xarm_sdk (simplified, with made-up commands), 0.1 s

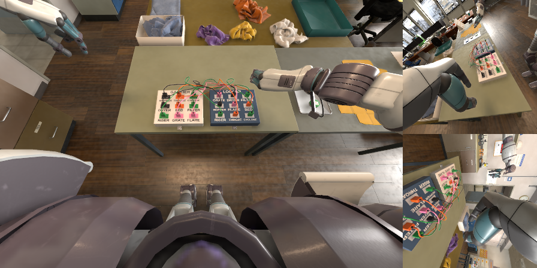R 496 -237 288, 82 2 -58, 0 100 4, 19, tips 21 31 153, 22 86 155, 9 54 93. L 555 462 353, 0 1 -100, -26 96 1, 19, tips 21 -31 153, 22 -86 155, 9 -55 93. Base. Head 0 69. Camera 93 0 696, 36 0 -93, 0 -100 0
right.set_servo_cartesian([495.8, -237.2, 288.1, 176.3, 54.8, 177.0])
right.set_gripper_position(137)
right.move_thumb(21.4, 30.7, 153.0)
right.move_index(22.3, 86.1, 155.1)
right.move_middle(8.7, 54.4, 92.9)
left.set_servo_cartesian([555.1, 461.8, 352.6, 179.4, 0.2, -164.7])
left.set_gripper_position(138)
left.move_thumb(21.2, -30.6, 153.0)
left.move_index(22.4, -86.1, 154.9)
left.move_middle(8.6, -54.6, 93.1)
base.move(0.0, 0.0, 0.0)
head.move(0.0, 68.7)

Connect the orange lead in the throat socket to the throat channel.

right.set_servo_cartesian([487.9, -236.9, 283.3, 176.4, 54.8, 177.0])
right.set_gripper_position(136)
right.move_thumb(21.6, 31.0, 153.0)
right.move_index(22.2, 85.9, 155.1)
right.move_middle(8.6, 54.2, 92.8)
left.set_servo_cartesian([555.2, 461.7, 352.2, 179.4, 0.2, -164.7])
left.set_gripper_position(142)
left.move_thumb(21.3, -29.7, 153.6)
left.move_index(22.2, -85.8, 154.8)
left.move_middle(8.5, -54.7, 93.3)
base.move(0.1, 0.0, 0.0)
